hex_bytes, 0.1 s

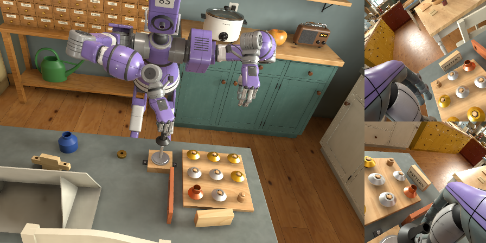R 30 701 801, 0 100 0, 51 0 -86, 6, tips 15 32 124, 16 62 125, 7 45 63, -10 42 56. L 313 581 898, 0 100 0, -12 0 99, 28, tips 15 -25 125, 24 -68 125, 6 -68 126, -10 -40 66. Base. Camera 888, 9 62 78, 99 -14 0

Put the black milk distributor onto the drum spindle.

8087F284280C80780FFFF800800800800800800800800800800800800800800800800800800B68800800800800800800800800800800800800800800800
